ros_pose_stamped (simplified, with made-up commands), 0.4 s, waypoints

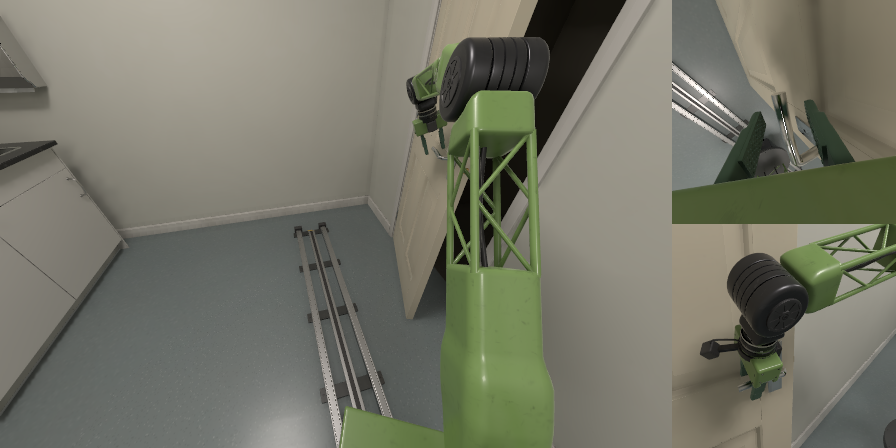R 991 11 1017, 5 -41 -91, 11 -90 41, 52. Base. Camera 24 213 1336, 77 17 -61, 21 -98 0
pose: {position: {x: 0.9906, y: 0.0113, z: 1.0175}, orientation: {x: 0.975, y: 0.058, z: 0.011, w: 0.212}}
gripper: {position: 0.0515}
base: {forward: 0.0000, left: 0.0000, turn_left: 0.000}

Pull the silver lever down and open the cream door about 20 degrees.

pose: {position: {x: 0.9878, y: 0.0455, z: 1.0954}, orientation: {x: 0.975, y: 0.059, z: 0.011, w: 0.212}}
